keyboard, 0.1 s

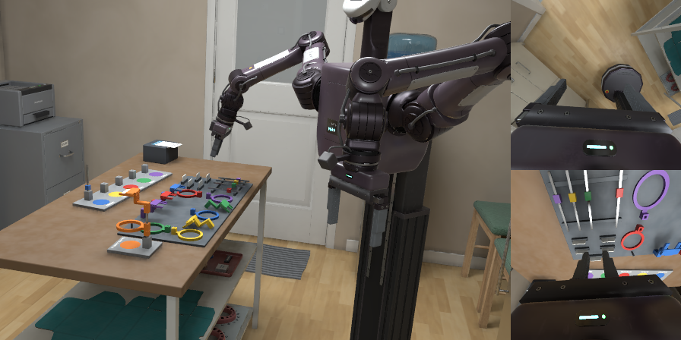R -123 518 1982, -27 96 6, -21 0 -98, 24. L 207 389 974, 0 100 0, -53 0 85, 110. Base. Camera 661, 1 28 96, 100 -5 0

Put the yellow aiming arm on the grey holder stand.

R> d15 f11 w7 k1 l3
